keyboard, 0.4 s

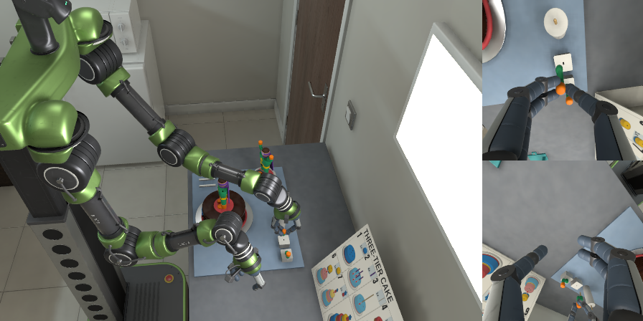R 14 1197 631, 0 100 1, -78 -1 62, 45, tips 0 -32 146, 12 31 146, -12 31 146. L 151 1248 852, 0 100 0, 99 0 -16, 6, tips 0 12 146, 12 -12 147, -12 -12 146. Base. Camera 1370, 0 72 69, 100 0 0

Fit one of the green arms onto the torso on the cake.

R> x1 L> a52 r41 w18 k1 x6
